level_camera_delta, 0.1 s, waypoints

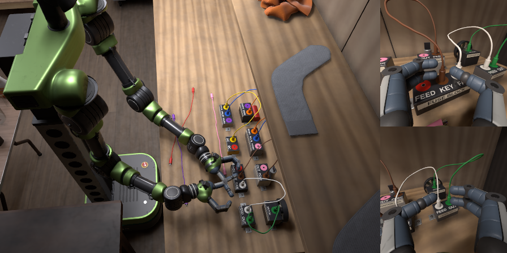R 165 1149 438, 95 2 -32, -32 -6 -95, 21, tips 0 -20 130, 12 18 130, -12 18 131. L 213 1207 589, 94 -1 -33, -33 5 -94, 20, tips 0 19 130, 12 -18 131, -12 -18 131. Base. Camera 1284, 0 82 57, 100 0 0

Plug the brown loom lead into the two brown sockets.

R500500502500500500501t500501500i500500500m500500500 L453464519500499500501t500500500i500499500m500500500 B500500500
